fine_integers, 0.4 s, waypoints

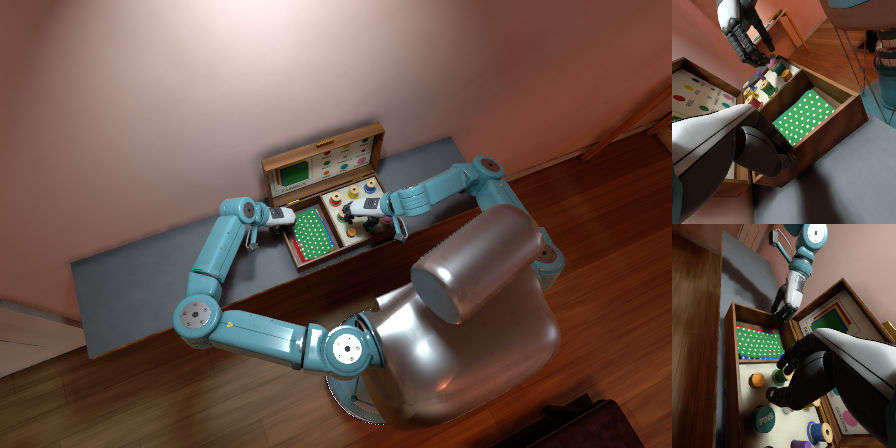R 394 34 135, 0 0 -100, 68 74 0, 32, tips 15 23 124, 21 70 125, 4 70 126. L 476 234 66, 0 0 -100, -2 100 0, 0, tips 15 -38 124, 18 -53 125, 3 -53 125. Base. Camera 70 347 1136, 32 -23 -92, -40 -91 9
39378,3437,13507,11371,29266,5,3191,1522,2349,12402,2104,7038,12549,398,7042,12566,47643,23427,6578,-320,31377,-2,45,1479,-3751,12371,1808,-5254,12479,349,-5340,12459,0,0,0

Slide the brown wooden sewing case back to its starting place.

39460,2760,13906,11343,29274,-11,3219,1505,2388,12404,2076,6964,12545,402,6997,12559,47663,23076,6683,-320,31362,-7,0,1829,-6138,11315,1971,-3761,11823,413,-4731,12143,-1,-50,0
